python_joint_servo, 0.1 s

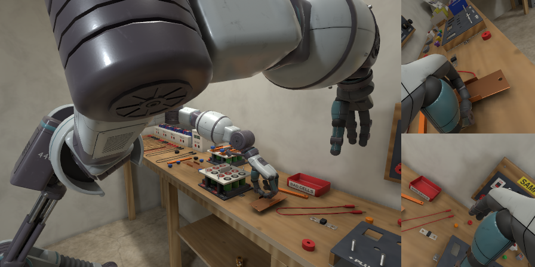R joints 59 118 -21 103 115 -55 2, 583 -637 311, 0 0 -100, 100 0 0, 119, tips 21 -14 152, 30 130 154, 6 130 155. L joints 129 3 -104 87 100 -36 -4, 643 -354 25, 0 -6 -100, -8 99 -6, 0, tips 24 -48 133, 28 -66 135, 9 -54 86. Torso joints 343. Base. Camera -55 -834 464, 60 77 -20, 78 -62 -3
right.servo_j([1.029, 2.061, -0.360, 1.792, 2.006, -0.956, 0.039])
right.gripper.move(0.119)
right.move_thumb(0.021, -0.014, 0.152)
right.move_index(0.030, 0.130, 0.154)
right.move_middle(0.006, 0.130, 0.155)
left.servo_j([2.256, 0.047, -1.819, 1.523, 1.742, -0.629, -0.066])
left.gripper.move(0.000)
left.move_thumb(0.024, -0.048, 0.133)
left.move_index(0.028, -0.066, 0.135)
left.move_middle(0.009, -0.054, 0.086)
torso.move(0.343)
base.move(0.000, 0.000, 0.000)

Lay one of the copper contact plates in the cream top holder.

right.servo_j([1.026, 2.062, -0.358, 1.794, 2.004, -0.955, 0.042])
left.servo_j([2.288, 0.116, -1.776, 1.589, 1.759, -0.662, -0.069])
left.move_thumb(0.025, -0.055, 0.129)
left.move_index(0.029, -0.060, 0.131)
left.move_middle(0.009, -0.054, 0.082)
